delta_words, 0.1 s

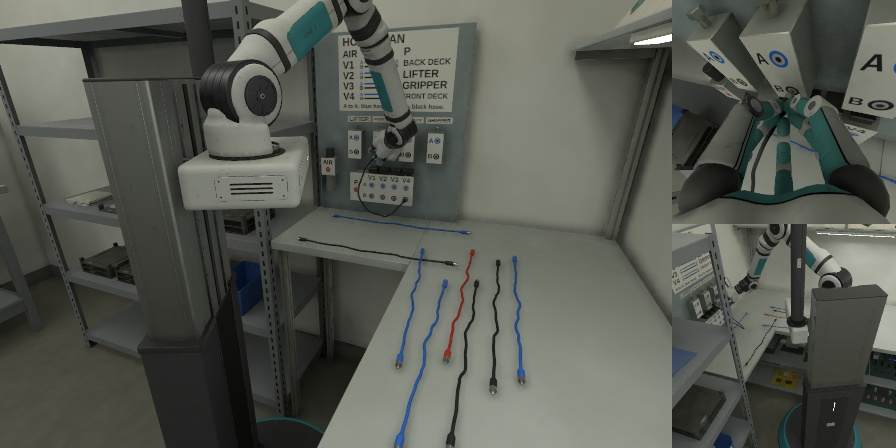R 155 262 1330, -15 45 88, 33 86 -38, 11, tips 0 -13 147, 12 -4 146, 7 11 147, -9 11 147, -14 -3 147. Base. Camera 530, -1 37 93, 100 2 0

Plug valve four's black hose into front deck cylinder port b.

R right 1 up 1 away 1 tipaway 6 cw 7 tipright 3 close 11t500500500i499500501m500499500r502485493l509510494 B500500500
